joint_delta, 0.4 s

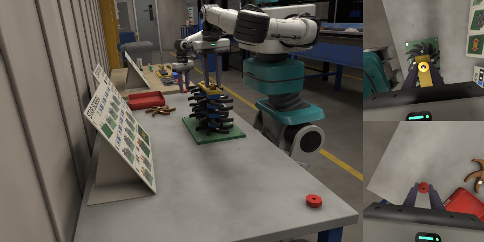R joints 76 88 -89 114 -96 78 -92, 352 -440 857, 0 0 -100, 88 47 0, 34. L joints 98 34 -82 122 -77 97 -1, 341 100 1010, 0 0 -100, 100 0 0, 35. Torso joints 361. Base. Camera 657 1160 1272, -16 -92 -35, -98 20 -8

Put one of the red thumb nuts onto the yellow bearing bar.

R500500500500500500500490 L497504498502496498497465 B500500500
